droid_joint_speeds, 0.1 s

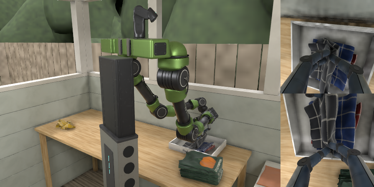R joints -22 20 77 52 -90 89, 537 86 924, 4 25 -97, 40 -89 -21, 1, tips 0 -2 144, 12 11 147, -12 22 145. L joints -8 27 71 20 -78 118, 662 139 924, 4 25 -97, 40 -89 -21, 0, tips 0 13 145, 12 -1 147, -12 -7 145. Torso joints 717. Base. Camera -591 -1079 1659, 48 84 -25, 86 -50 -2

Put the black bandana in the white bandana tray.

[0.16, 0.04, -0.28, 0.13, -0.01, -0.27, 1.00, 0.000, 0.000, 0.000, 0.000, 0.000, 0.000, 0.000, 0.000, 0.000, -0.13, 0.13, -0.40, -0.11, 0.23, 0.01, 1.00, 0.000, 0.000, 0.000, 0.000, 0.000, 0.000, 0.000, 0.000, 0.000, 0.000, 0.000, 0.000, 0.00]
